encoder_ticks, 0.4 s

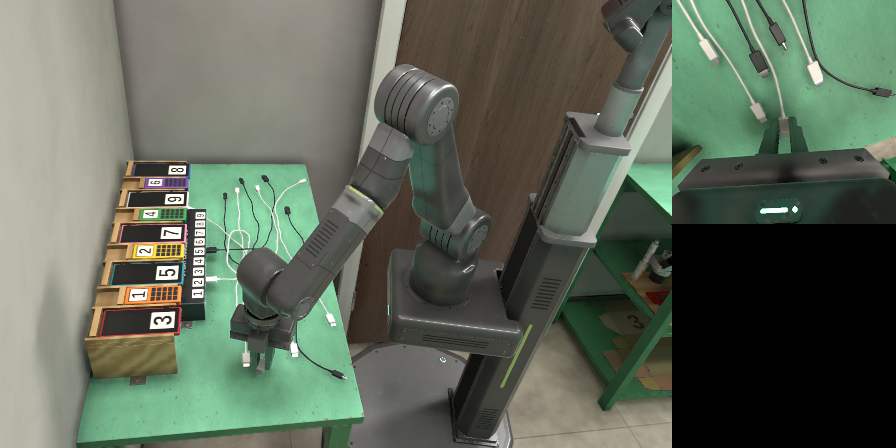R joints -48 41 90 1 48 -36, 431 315 31, -1 0 -100, -99 12 1, 13. Torso joints 357. Camera 335 989 895, -1 -79 -61, -99 -7 11
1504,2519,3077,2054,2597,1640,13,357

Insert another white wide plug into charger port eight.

1559,2434,3077,2054,2682,1759,0,357
